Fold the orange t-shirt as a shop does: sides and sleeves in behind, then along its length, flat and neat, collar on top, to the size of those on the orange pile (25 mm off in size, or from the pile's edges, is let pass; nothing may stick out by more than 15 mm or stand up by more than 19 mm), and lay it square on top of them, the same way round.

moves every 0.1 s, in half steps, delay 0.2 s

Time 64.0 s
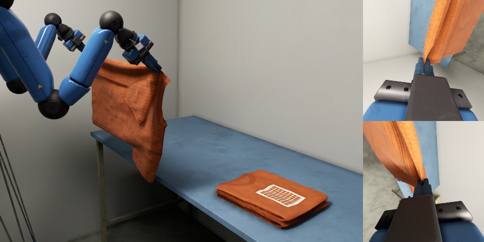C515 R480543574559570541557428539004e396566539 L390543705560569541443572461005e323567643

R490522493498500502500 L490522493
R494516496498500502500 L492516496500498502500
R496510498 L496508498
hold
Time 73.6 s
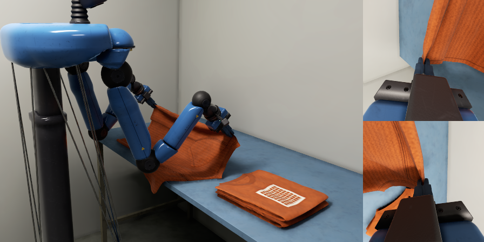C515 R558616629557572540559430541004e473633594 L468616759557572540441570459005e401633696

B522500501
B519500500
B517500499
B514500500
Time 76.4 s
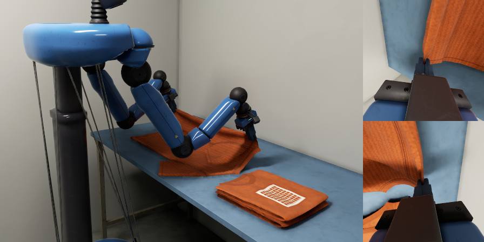C515 R585628647534591523575459552004e504623612 L495628778534591523425541448005e431624719

R521530515487500519500 L521528515489500519500
R519532513487500521500 L519530513487500519500
R519532511487500519500 L519532513487500519500
R519530511487500517500 L519532513487500519500
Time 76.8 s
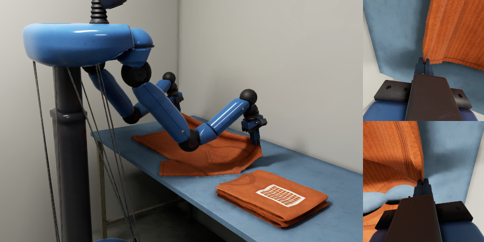C515 R589636650520597514580476555004e512617617 L499635781520597514420525445005e438618724

R519532513487500517500 L519530513489500519500
R517532513489500519500 L517532511489500517500
R517532511489502519500 L517532511489500517500
R516532509489502517500 L517532511489500517500
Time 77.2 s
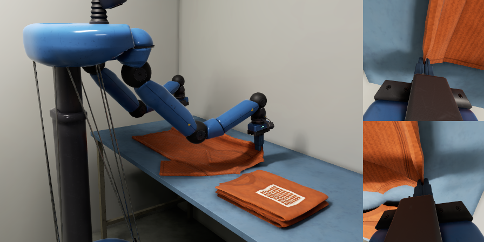C515 R593643653506600504582493557004e520609622 L504643784506600504418507444005e445610730

R516532509489500515500 L515532511489500517500
R514528509491500512500 L512528509491500514500
R510524507491500510500 L510524507493500510500
R506518506492500508500 L508518506494500508500
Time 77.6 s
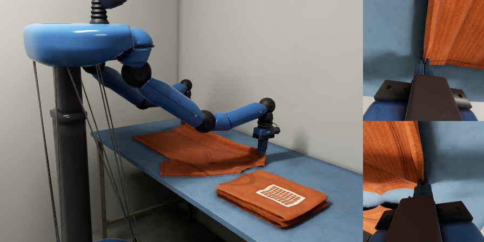C515 R597650656494600496583508556004e528598626 L507650786493600495418492444005e452599735

R504512504496500506500 L506512504496500506500
hold
L500500500
hold
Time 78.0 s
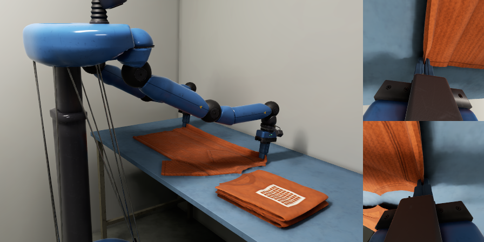C515 R598653657489599492582514556004e532590629 L509653787489599492418486444005e456591738

hold
hold
R500500500
hold
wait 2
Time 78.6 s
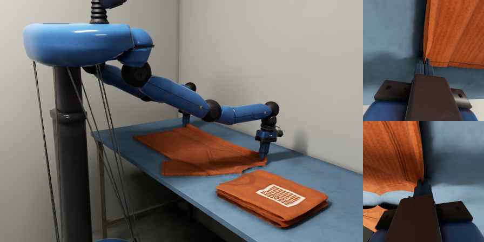C515 R598653656489599492582513556004e532590629 L508653787489599492418486444005e456592738

hold
L500498500500500500496
R502498502500498500510 L502498502502500500507
R504498504502498498507 L504498504502500498500
R506498504502500496518 L504498504502500496518
R506498504504500496500 L506498504504500496500
R506496506504500496519 L506498504504500496521
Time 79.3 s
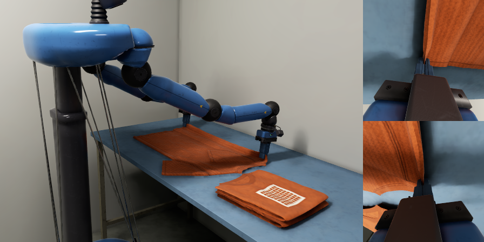C515 R599653657490599493582512556014e532590629 L509653788490599493418488444006e456592738

R508498504504500494500 L508496506504500494500
R508498506504500494508 L508496506504500494507
R506498504504500496500 L506498506504500496500
R506496504502500496504 L506498504502500496504
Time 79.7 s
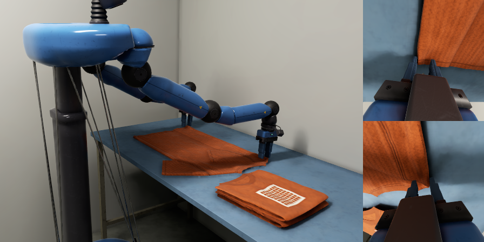C515 R601653658494600496582507557040e531591628 L511653789494600496418493444040e455594737

R504498502502500498500 L504498502502500496500
R502498504502500498500 L502498502
hold
R500500500
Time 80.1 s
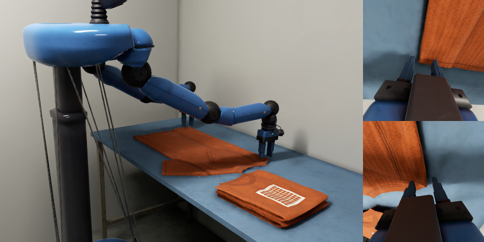C515 R602652659496600498582504557045e531592628 L512652790497600498417496444045e455594737

hold
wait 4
R500492500e500494500 L500494500e500494500
R500482500e500484500 L500482500e500484500
R500470500e500472500 L500470500e500472500
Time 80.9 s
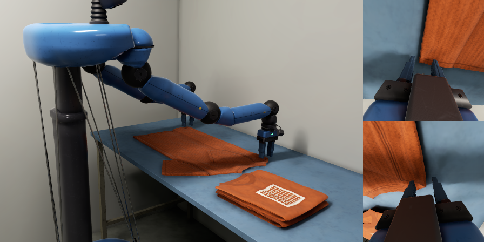C515 R602652659497600498582504557045e531591628 L512652790497600498417496444045e455594737

R498460500e500466500 L498460500e500466500
R498452498e498464500 L498452498e500464500
R498454498e500462500 L498454498e500462498
R500460500e500460500 L500460500e500460500
